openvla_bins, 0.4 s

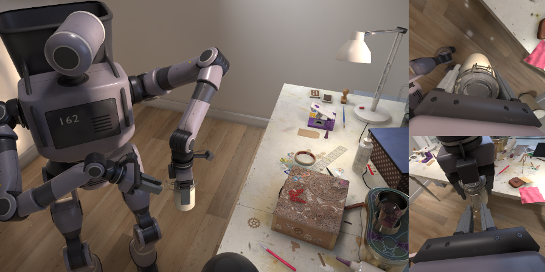R -151 163 1142, 83 37 43, 15 59 -80, 20. L -66 186 1174, 0 81 58, 15 58 -80, 72. Camera 995, 0 -81 -59

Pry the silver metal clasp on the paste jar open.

130 123 125 126 124 137 49 128 128 128 128 128 128 167
